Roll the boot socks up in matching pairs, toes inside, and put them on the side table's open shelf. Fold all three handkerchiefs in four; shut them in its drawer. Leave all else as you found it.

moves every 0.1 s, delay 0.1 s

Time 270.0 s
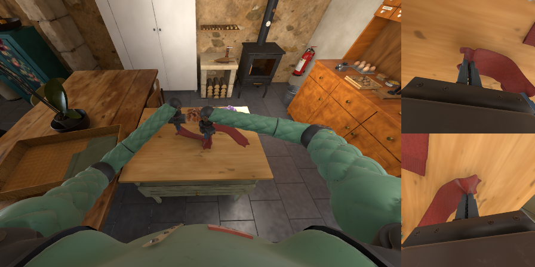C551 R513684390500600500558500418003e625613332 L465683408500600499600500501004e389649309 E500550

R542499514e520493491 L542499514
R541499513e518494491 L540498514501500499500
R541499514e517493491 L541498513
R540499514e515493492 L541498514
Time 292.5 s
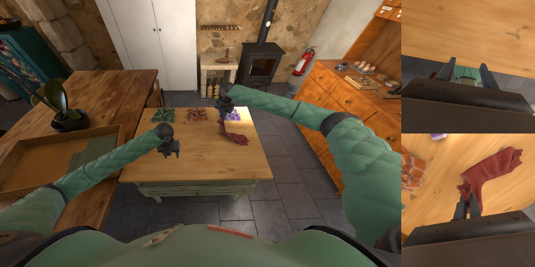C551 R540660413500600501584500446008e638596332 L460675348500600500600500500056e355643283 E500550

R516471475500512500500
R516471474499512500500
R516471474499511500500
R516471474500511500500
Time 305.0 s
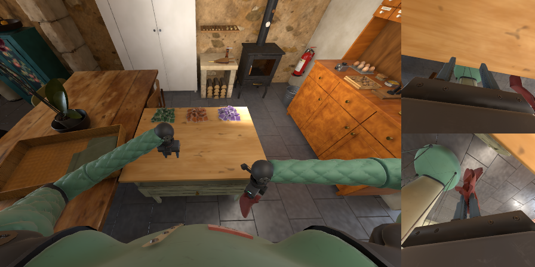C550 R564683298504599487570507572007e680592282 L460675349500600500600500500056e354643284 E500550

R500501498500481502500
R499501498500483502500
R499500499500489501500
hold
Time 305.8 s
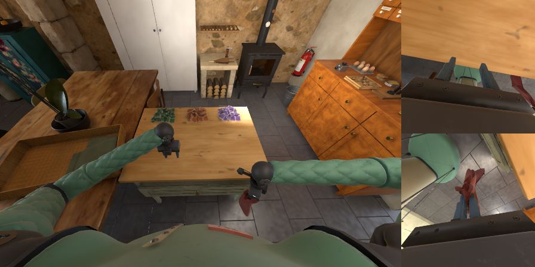C550 R564684298504599488543509590007e680591282 L460675349500600500600500500056e354643284 E500550

R500501498500482502500
R500501498500481502500e499495506
R500501498501481502500
R499501498501481502500
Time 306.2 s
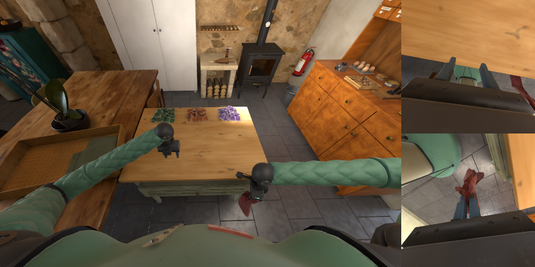C550 R565686298503599490517509598007e680590283 L460675349500600500600500500056e354643284 E500550

R499501498500481502500
R500501498500481502500
R500501499501481502500
R500501499501481502500
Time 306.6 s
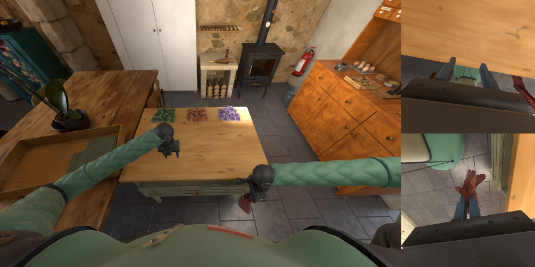C550 R565686297503600491493509599007e680589283 L460675349500600500600500500056e354643284 E500550

R500501498501481502500
R500501498500481501500e498496507
R499500498500481501500
R499500499501481501500
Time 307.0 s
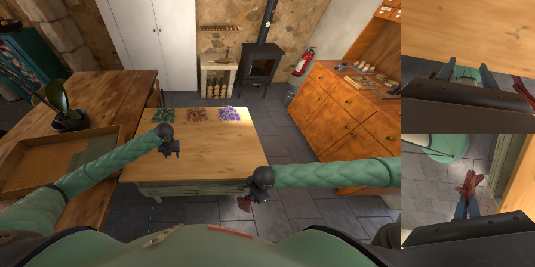C550 R565688297502600493461508592007e680588285 L460675349500600500600500500056e354643284 E500550

R499500498501481502500
R500500498501481502500
R500500498501481501500
R499500499501481501500
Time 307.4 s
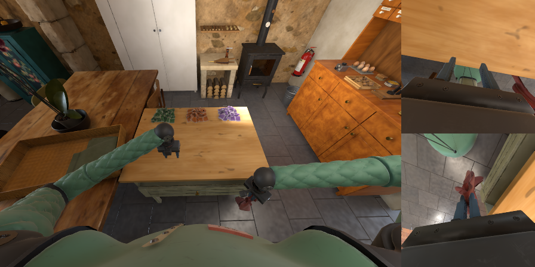C550 R566688297502600494437505578007e680587285 L460675349500600500600500500056e354643284 E500550

R499500499501481501500e497495509
R500500499500481501500
R499500499500481501500
R499500499501481501500
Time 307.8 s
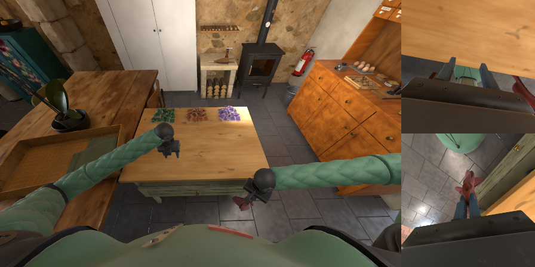C550 R566689297501600496420504560007e680585287 L460675349500600500600500500056e354643284 E500550

R499499498501481501500
R500498499501482501500
R499499500501481501500
R499499499501481500500
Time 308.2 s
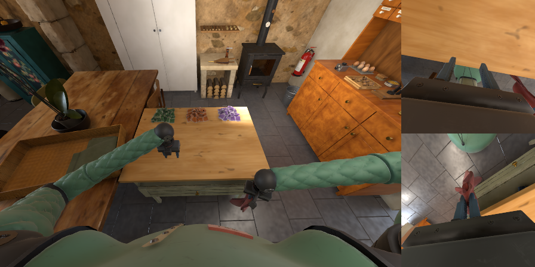C550 R566689297501600497405502532007e679583288 L460675349500600500600500500056e354643284 E500550

R499499499501481500500
R499498499501481500500
R499499499501481501500e497493509
R499499499501481501500
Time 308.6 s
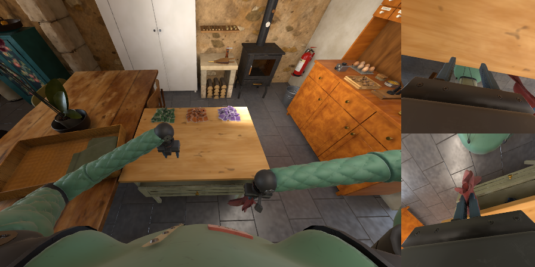C550 R565689297501600498400501504007e679582291 L460675349500600500600500500056e354643284 E500550

R500499500501483500500
R499498499501486500500
R499498499500490500500
R499499499500493500500
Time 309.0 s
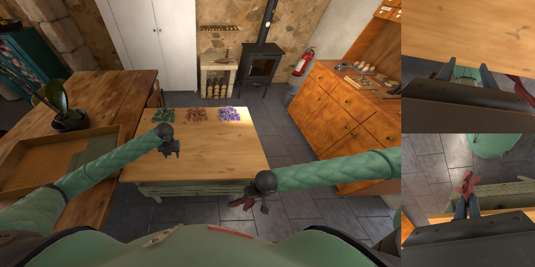C550 R566689297500600500402500481007e678580292 L460675349500600500600500500056e354643284 E500550

hold
hold
hold
hold
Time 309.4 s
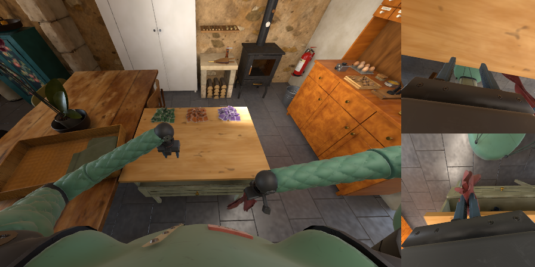C550 R566689297500600500403500477007e678580293 L460675349500600500600500500056e354643284 E500550

hold
hold
hold
hold
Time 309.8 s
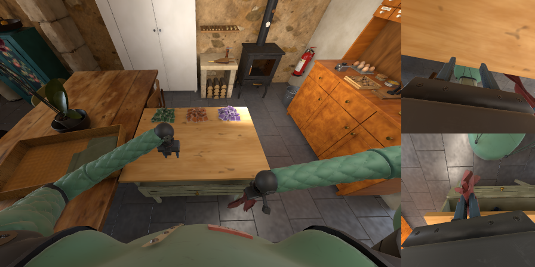C550 R566689297500600500403500477007e678580293 L460675349500600500600500500056e354643284 E500550

hold
hold
L499499495500500499500
L500499489500500498500
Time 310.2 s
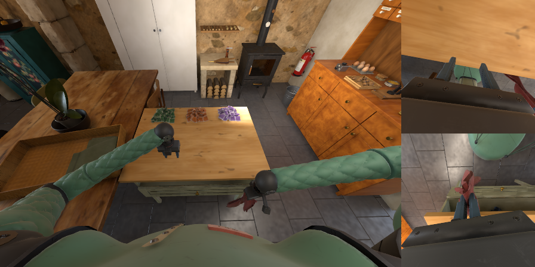C550 R566689297500600500403500477007e678580293 L460675349500600500600500500056e354643284 E500550

L500500479500500496500
L501501469500500494500
L501502460500500492500
L502502455500500490503
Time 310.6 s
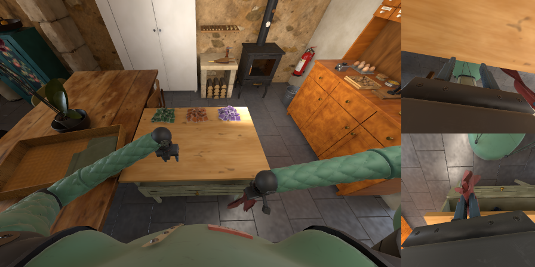C550 R565689297500600500403500477007e678580292 L460676341506600500600494500056e351643277 E500550

L503503455500500490500
L505505456500500490505
L508507458500500489500
L511510460500500488500
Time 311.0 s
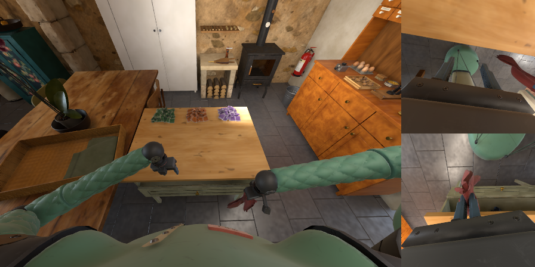C550 R566689297500600500403500477007e678580293 L462677322520598500598480500061e343642261 E500550

L515514463500500487500
L519517465500500487504
L522519468500500486500
L524521470500500485500
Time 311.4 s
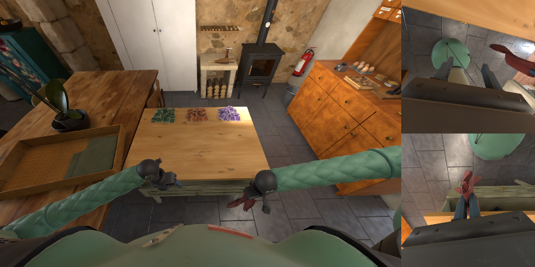C550 R566689297500600500403500477007e678580293 L470684305540592500592460501065e338641242 E500550

L525522471500500484500
L524521472501500485504
L521518476501500487500
L517515480500500489500
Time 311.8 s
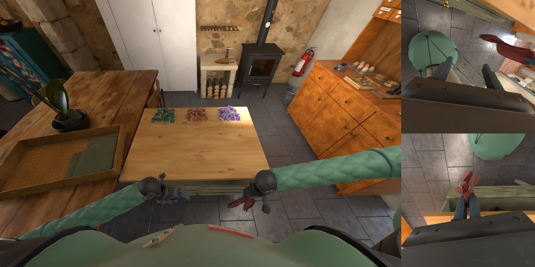C550 R566689297500600500403500477007e678580293 L480694293559581500581441500069e339642230 E500550

L512511485500500492500
L507506491500500496500
L503502495500500498500
hold
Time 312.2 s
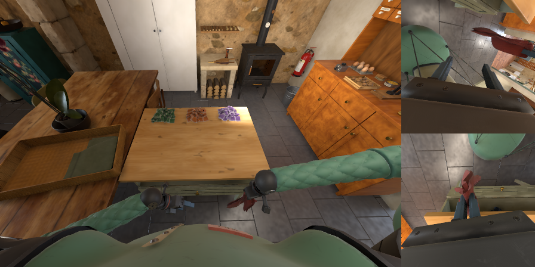C550 R566689298500600500403500477007e678580294 L485698288566575500575434500069e340643226 E500550

hold
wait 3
L499500499
hold
hold
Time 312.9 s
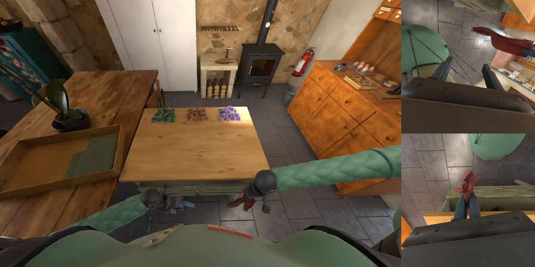C550 R566689298500600500403500477007e678580294 L485698288567574500574433500069e340643226 E500550

L499499499
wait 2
L501499499499499499500e500500505
L503500498497498498500e501501505
L506502497494496497500e503503504
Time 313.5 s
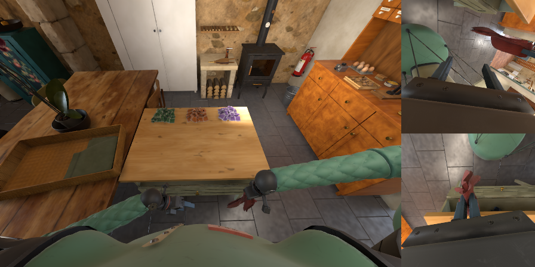C550 R566689298500600500403500477007e678580294 L486699288568574500574432503069e340643226 E500550

L510503495490494495500e505506504
L514504493486491494500e507508505
L518505492482489493500e508509506
L521505491478487491500e510510507
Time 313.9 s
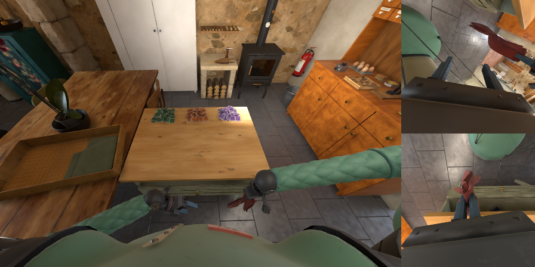C550 R566689298500600500403500477007e678580294 L491700286573568495567429522069e341645227 E500550

L522505492475486491500e511511507
L525505493471484491500e513513508
L526505495468482490500e514514509
L527506496465481490500e515515509
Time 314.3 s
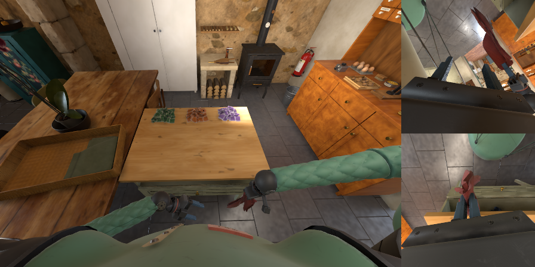C550 R566689298500600500403500477007e678580294 L503703283585552488545442568069e347651230 E500550

L528507499462480491500e517515511
L528508502460480491500e518515512
L527510503458480492500e519515511
L528512506455479493500e520516512
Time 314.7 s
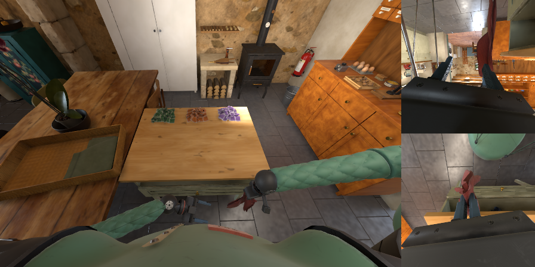C550 R566689298500600500403500477007e678580294 L513707283593535488519483597069e353656233 E500550

L526515509453479493500e521515513
L524518511453480494500e521515513
L522521513453481495500e521514513
L522525513452480496500e522514513
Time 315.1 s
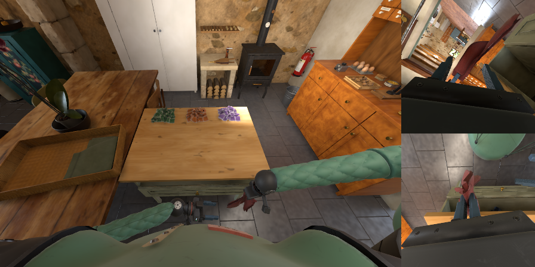C550 R565689297500600500403500477007e678580294 L526716288598520499488559580069e364664239 E500550

L519528513454481497500e521512514
L516530511456482498500e520511514
L515533510457482499500e520511515
L512533508460483499500e518509515
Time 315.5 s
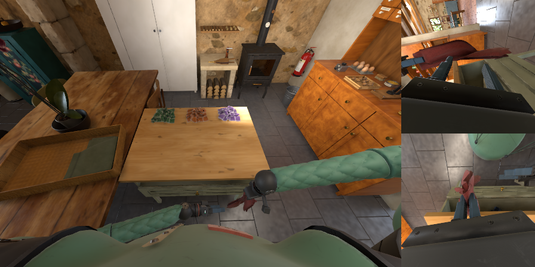C550 R565689297500600500403500477007e678580294 L533727293597521511477593528069e370668243 E500550

R499498499 L510533507462484499500
L508532506466486500500
L507531503468486501500
L505528502472487501500
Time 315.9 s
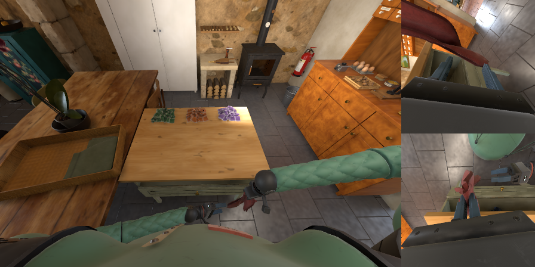C550 R565689297500600500403500477007e678580294 L538744296593530521479591463069e379672248 E500550

L504525500476489501500
L502521501480491501500
L502517500484492501500
L501514499487494501500
